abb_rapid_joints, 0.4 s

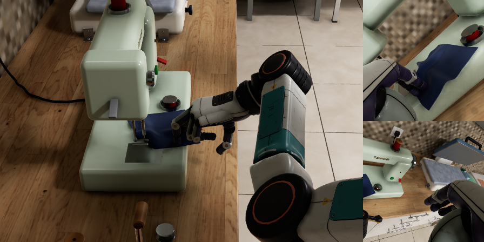R joints 120 30 -77 102 -96 100 -110, 483 -45 460, 0 0 -100, 100 0 0, 93, tips 15 -10 122, 21 103 119, 4 105 123, -13 105 119, -28 101 98. L joints 54 17 -59 82 -2 -100 85, 637 140 63, 18 20 -96, -70 -67 -27, 70, tips 15 -5 122, 24 -90 123, 6 -90 123, -9 -31 78, -18 -32 70. Torso joints 482. Camera -1 705 704, 64 -52 -57, -65 -76 -3
T_ROB_R: MoveAbsJ [119.7,30.4,-77.3,101.8,-95.9,99.5,-109.9], vmax, fine, tool0;
T_ROB_R: g_MoveTo 93.1;
T_ROB_R: Set_thumb [14.9,-9.7,122.0];
T_ROB_R: Set_index [21.3,103.4,119.1];
T_ROB_R: Set_middle [3.9,105.1,122.9];
T_ROB_R: Set_ring [-12.5,105.4,119.5];
T_ROB_R: Set_little [-28.4,101.5,98.4];
T_ROB_L: MoveAbsJ [53.7,17.4,-59.0,81.9,-1.8,-100.5,84.8], vmax, fine, tool0;
T_ROB_L: g_MoveTo 70.0;
T_ROB_L: Set_thumb [14.9,-5.2,121.8];
T_ROB_L: Set_index [23.6,-90.2,122.5];
T_ROB_L: Set_middle [6.2,-90.1,122.7];
T_ROB_L: Set_ring [-8.6,-31.5,78.1];
T_ROB_L: Set_little [-18.4,-31.9,70.4];
Set_torso [482.3];

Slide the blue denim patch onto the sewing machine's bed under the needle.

T_ROB_L: MoveAbsJ [53.4,17.6,-59.0,82.6,-1.7,-100.5,84.6], vmax, fine, tool0;
T_ROB_L: g_MoveTo 69.2;
T_ROB_L: Set_thumb [15.0,-4.9,121.8];
T_ROB_L: Set_index [23.5,-89.9,122.1];
T_ROB_L: Set_middle [6.2,-88.2,122.8];
T_ROB_L: Set_ring [-8.7,-31.0,77.5];
T_ROB_L: Set_little [-17.9,-32.6,70.0];
